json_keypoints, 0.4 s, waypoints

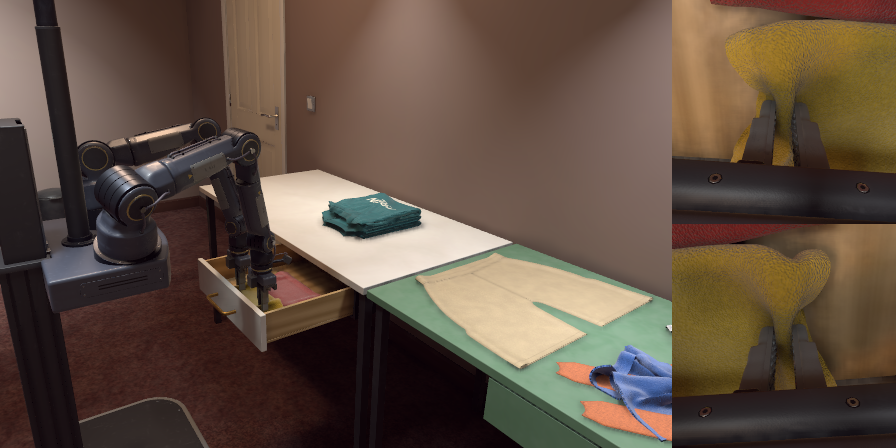R 456 -84 687, 0 0 -100, 1 -100 0, 13. L 454 86 686, 0 0 -100, 1 -100 0, 13. Base. Camera -176 -1435 1491, 53 78 -33, 83 -55 2
{"right": {"points": [456.2, -83.8, 806.8, 456.2, -68.1, 686.7, 456.5, -100.6, 686.8]}, "left": {"points": [454.5, 86.2, 805.9, 454.4, 70.0, 685.9, 454.0, 102.5, 685.9]}, "base": [0.0, 0.0, 0.000]}

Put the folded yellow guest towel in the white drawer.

{"right": {"points": [456.0, -83.2, 796.4, 456.0, -70.2, 676.3, 456.3, -97.4, 676.5]}, "left": {"points": [453.9, 85.7, 796.3, 454.1, 73.0, 676.3, 453.7, 99.4, 676.4]}, "base": [-0.3, -0.4, 0.000]}
